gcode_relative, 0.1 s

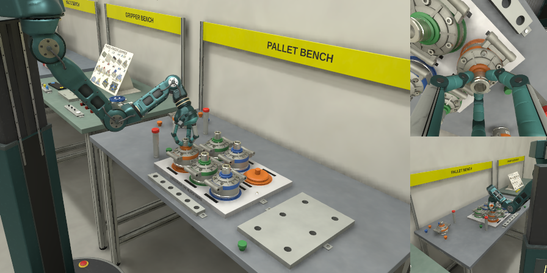R 435 315 114, 0 3 -100, -94 33 1, 24, tips 0 -18 152, 19 11 152, -18 10 152. Base. Camera 990 -950 764, -32 85 -41, 93 36 2

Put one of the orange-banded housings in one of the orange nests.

G91 G1 X-0.1 Y0.0 Z-1.9 A0.0 B0.0 C0.0 S9.2
M100 (index) -0.6 0.9 -0.6
